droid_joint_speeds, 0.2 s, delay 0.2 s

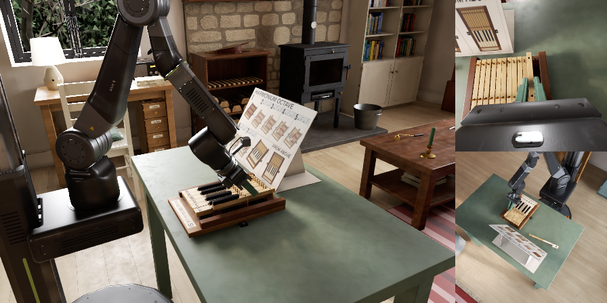R joints 37 39 103 78 21 74, 482 -236 71, 63 -3 -78, -4 -100 1, 11. Torso joints 431. Base. Camera 14 -1006 581, 42 82 -39, 89 -46 -3

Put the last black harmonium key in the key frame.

[0.01, 0.06, 0.01, 0.18, -0.03, -0.16, 1.00, 0.000, 0.000, 0.000, 0.00]
